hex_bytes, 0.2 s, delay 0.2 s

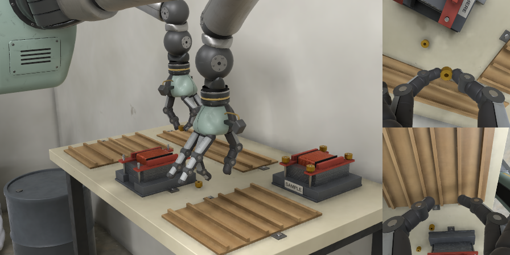R 43 368 987, 1 100 1, -83 1 -56, 34, tips 0 -27 145, 23 102 129, 0 25 146, -23 101 131. L -39 362 1342, 1 100 0, -82 0 57, 13, tips 0 16 144, 23 -102 129, 0 -14 146, -23 -96 135. Base. Camera 470, -1 27 96, 100 3 0

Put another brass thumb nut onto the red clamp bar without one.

8057FE802800800800BB08008008008008008008008008008008008009008388048037ED66EFFF800800800800800800800800800800800800800800800
